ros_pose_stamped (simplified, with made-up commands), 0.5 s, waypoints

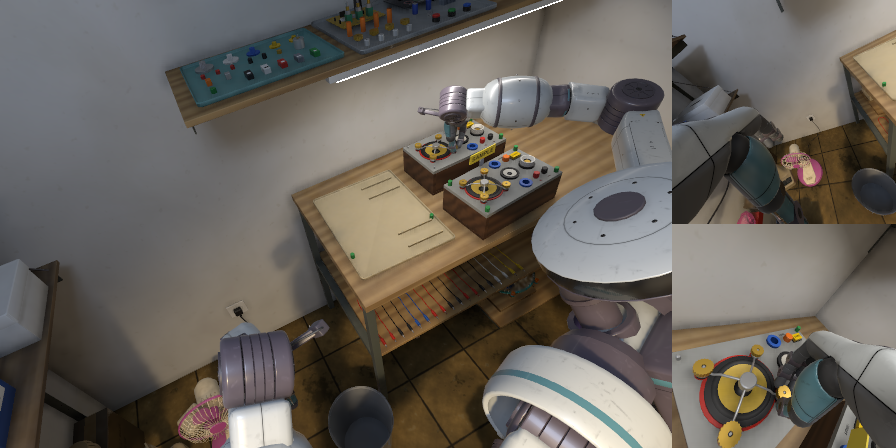R 761 -521 140, 1 1 -100, 25 -97 -1, 12, tips 18 43 152, 34 74 154, 9 75 154. L 514 456 292, 0 0 -100, -100 0 0, 119, tips 21 14 152, 30 -130 154, 6 -130 154. Base. Camera 130 503 944, 59 -42 -69, -69 -71 -16
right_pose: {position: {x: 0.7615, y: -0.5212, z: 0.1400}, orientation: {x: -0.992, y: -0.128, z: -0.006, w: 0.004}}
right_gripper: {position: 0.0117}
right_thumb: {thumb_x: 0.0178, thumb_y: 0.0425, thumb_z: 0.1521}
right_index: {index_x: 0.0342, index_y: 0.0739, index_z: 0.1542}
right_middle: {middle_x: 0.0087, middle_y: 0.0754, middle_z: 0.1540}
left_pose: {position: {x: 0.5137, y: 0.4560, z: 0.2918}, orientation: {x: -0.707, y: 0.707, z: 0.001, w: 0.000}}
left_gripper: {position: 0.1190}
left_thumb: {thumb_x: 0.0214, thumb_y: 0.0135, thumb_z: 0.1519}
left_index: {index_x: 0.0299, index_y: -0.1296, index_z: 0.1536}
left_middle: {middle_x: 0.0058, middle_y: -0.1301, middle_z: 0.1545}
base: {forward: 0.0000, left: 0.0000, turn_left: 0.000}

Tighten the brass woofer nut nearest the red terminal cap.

right_pose: {position: {x: 0.7618, y: -0.5210, z: 0.1415}, orientation: {x: -0.992, y: 0.125, z: -0.003, w: 0.001}}
right_gripper: {position: 0.0000}
right_thumb: {thumb_x: 0.0266, thumb_y: 0.0651, thumb_z: 0.1444}
right_index: {index_x: 0.0314, index_y: 0.0620, index_z: 0.1507}
right_middle: {middle_x: 0.0080, middle_y: 0.0629, middle_z: 0.1486}
left_pose: {position: {x: 0.5133, y: 0.4561, z: 0.2918}, orientation: {x: -0.707, y: 0.707, z: 0.000, w: 0.000}}
base: {forward: -0.0001, left: 0.0000, turn_left: 0.000}
